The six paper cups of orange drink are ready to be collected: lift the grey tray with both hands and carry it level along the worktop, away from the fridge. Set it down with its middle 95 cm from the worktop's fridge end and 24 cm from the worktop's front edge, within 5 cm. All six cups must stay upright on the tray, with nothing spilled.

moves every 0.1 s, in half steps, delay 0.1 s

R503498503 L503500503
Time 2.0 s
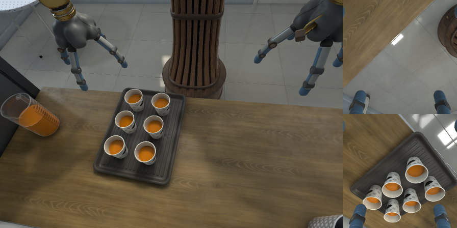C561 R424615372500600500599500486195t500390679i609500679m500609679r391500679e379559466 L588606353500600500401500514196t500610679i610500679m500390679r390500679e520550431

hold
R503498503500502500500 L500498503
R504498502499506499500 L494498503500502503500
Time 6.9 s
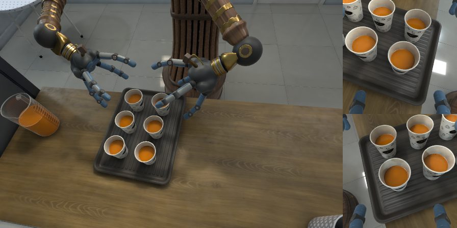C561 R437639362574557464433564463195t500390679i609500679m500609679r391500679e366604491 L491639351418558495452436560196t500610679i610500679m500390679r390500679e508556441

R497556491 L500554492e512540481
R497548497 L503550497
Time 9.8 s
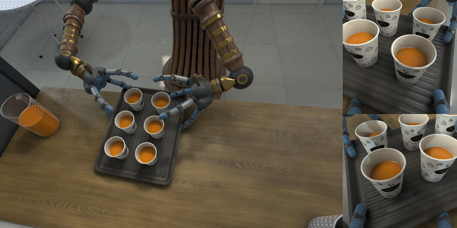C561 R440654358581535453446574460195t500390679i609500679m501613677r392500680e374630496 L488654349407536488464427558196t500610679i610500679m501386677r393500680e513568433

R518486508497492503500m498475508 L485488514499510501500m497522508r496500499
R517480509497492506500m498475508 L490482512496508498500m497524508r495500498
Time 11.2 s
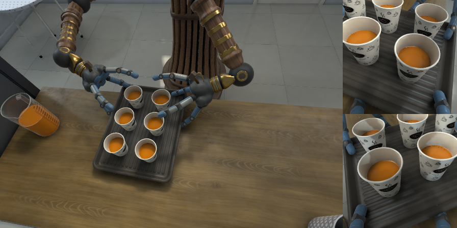C561 R440653359580539455442571460195t500390679i609500679m500610679r391501679e372626496 L488653350409540489462429560196t500610679i610500679m498390679r390499679e511566435

Lm508526507r498499499
Rr496500499
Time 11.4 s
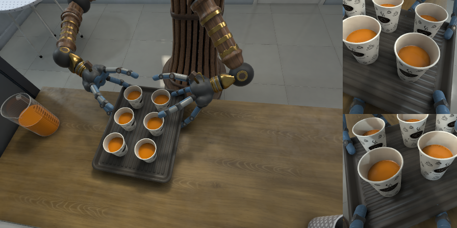C561 R440653359580539455442571460195t500390679i609500679m501610679r391502678e372626496 L488653350409540489462429559196t500610679i610500679m500390679r391499679e511566435

Lr497500499
R517488500m505474507 L489488505
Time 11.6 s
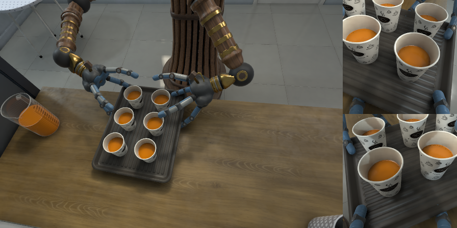C561 R440653359580539454442571460195t500390679i609500679m501610679r391502679e372626496 L488653350409540489462429559196t500610679i610500679m501391679r391499679e511566435

R518484502 L491484505m507525506
R524476499r497499499 L498476504
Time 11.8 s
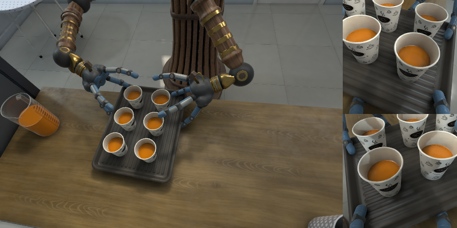C561 R440652359580539455442571460195t500390679i609500679m501610679r390501679e372626496 L488652350409540489462429559196t500610679i610500679m501391679r391499679e511566435

R534470495 L508468500r496500498
R548466490e512492466 L523464495m506524506r496500498e525494479
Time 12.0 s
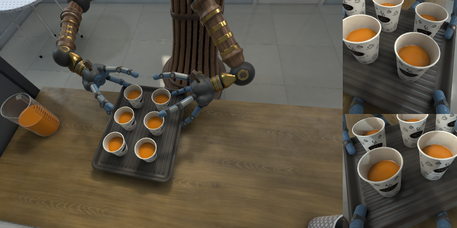C561 R440651359580539455442571460195t500390679i609500679m501610679r390501679e372625496 L489651350409540489462429559196t500610679i610500679m501391679r391500679e512565435

R563466488m505474506 L537464493497506506500e533492474
R577466482494492497500 L551468487m506523506
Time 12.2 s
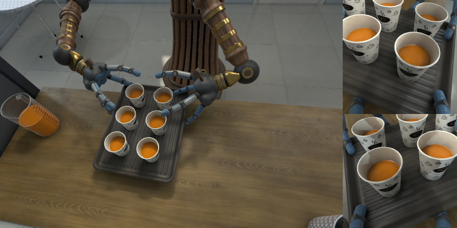C561 R444648358580539455442571460195t500390679i609500679m500610679r390500679e371623494 L492648349409540489462429559196t500610679i610500679m501392679r391500679e513563434

R590472478m505475506 L563472485497506506500r495500498
R598478476e531500440 L571478482m505522505
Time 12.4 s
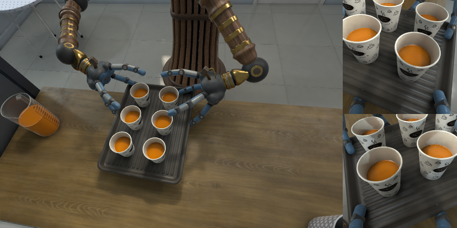C561 R450645356580539455442571459195t500390679i609500679m500609679r390500679e372621490 L499645347409540488461429559196t500610679i610500679m501392679r391500679e516562431

R601484476494492497500m505476506 L577484482496504507500
R604488476 L578490481e562520458
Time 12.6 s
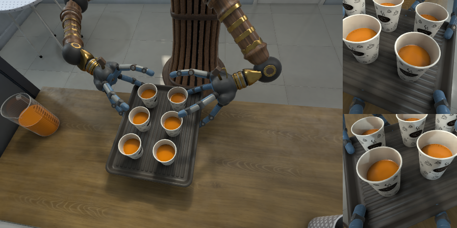C561 R459644353580539455443571459195t500390679i609500679m500608679r390499679e374619485 L508644344409540488461429559196t500610679i610500679m501392679r391500679e521562428

R604492476494492497500m505477506 L578492481m505521506r495500498e566526457
R604492476r498501499 L578492481497506506500e570524458
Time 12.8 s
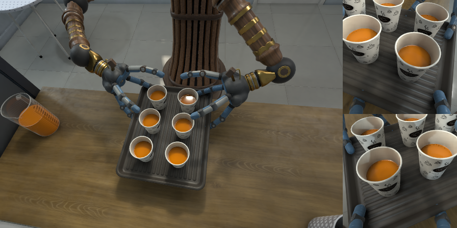C561 R469643350581540456443571459195t500390679i609500679m500608679r390500679e377618480 L517643342409540487460429559196t500610679i610500679m500392679r391500679e526563424

R604492476494492497500 L578492481497504506500m506521506
R604490476m505478506 L578490481
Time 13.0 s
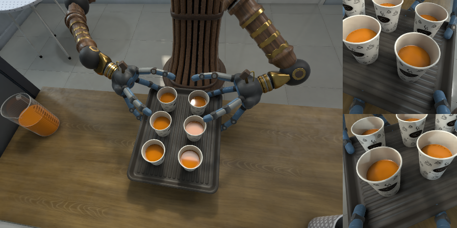C561 R478644347581540457443571458195t500390679i609500679m500608679r390499679e380617474 L527643339409540487460429558196t500610679i610500679m500391679r391500679e533565420

R604490476e557506438 L578492481
R604492476494494497500r498502499e560504438 L578494481496504507500
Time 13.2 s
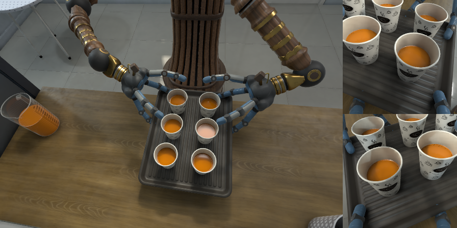C561 R488643344581540458444571458195t500390679i609500679m500609679r390499679e384616468 L537643337409540486460429558196t500610679i610500679m500390679r390500679e539567417

R602494477494492497500e567512440 L580494480
R598498479m505478506e568516444 L575500481497504506500
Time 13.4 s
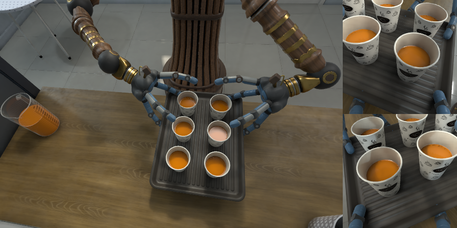C561 R498644341582540458444571458195t500390679i609500679m500609679r390500678e389614462 L546643334409540485460429558196t500610679i610500679m500390679r391500679e547569414

R593504478494494494500e568520449 L571506482
R578510484e565526458 L561510486
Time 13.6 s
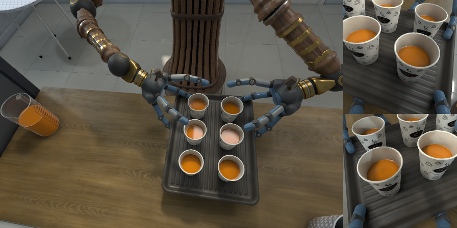C561 R507644338582540459444571457195t500390679i609500679m500609679r390500679e394614456 L556644331409540485459429557196t500610679i610500679m499390679r391500679e555571411

R565514488494494497500 L550514489497504506500r495501498
R547516491 L534518492m507521506
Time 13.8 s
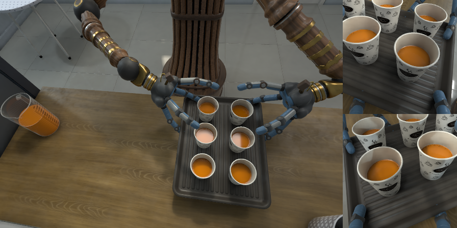C561 R515646336583539460445572457195t500390679i609500679m500609679r390500679e399614452 L564646329409539485459429557196t500610679i610500679m499390679r391500679e562574409

R531518495496496496500 L521520496
R518518499m506479506r498502500 L510518499r494500498
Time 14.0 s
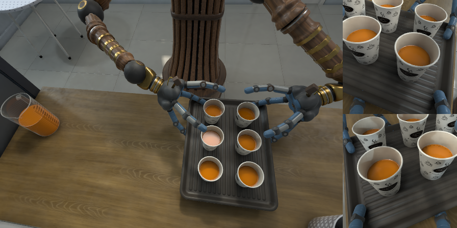C561 R520649334583539460445572457195t500390679i609500679m500609679r390499679e403616450 L569649328409539485460428557196t500610679i610500679m500391679r391500679e567577408

R510514502 L500514500
R506508503496496498500 L496510501497504503500r494499498
